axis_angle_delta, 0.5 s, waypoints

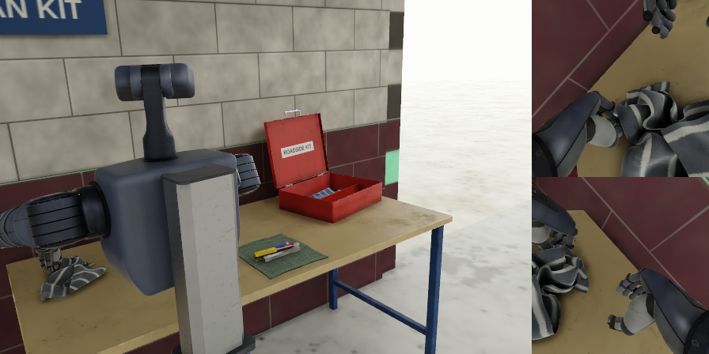R 715 -78 79, 1 0 -100, 99 16 1, 45, tips 15 17 124, 21 77 126, 4 77 125, -13 77 121, -27 79 109. L 738 106 14, 2 -1 -100, -93 37 -2, 0, tips 16 -44 122, 20 -59 125, 4 -58 124, -12 -55 122, -27 -56 109. Base. Camera -832 429 697, 74 -62 -25, -65 -76 -4

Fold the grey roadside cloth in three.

right position: 0.1 0.1 -0.2; rotation: -0.34 -0.49 0.80 0.9; gripper: 4.5; thumb: 0.0 0.0 0.1; index: 0.0 0.0 0.0; middle: 0.0 0.0 0.0; ring: 0.0 0.0 0.0; little: 0.0 0.0 0.0
left position: 0.0 0.6 0.2; rotation: 0.58 0.81 0.09 0.7; thumb: 0.2 -2.1 -1.0; index: 0.0 1.5 -0.6; middle: 0.1 0.7 -0.3; ring: 0.0 0.1 0.0; little: 0.0 0.1 0.0
base: 0.0 0.0 0.0
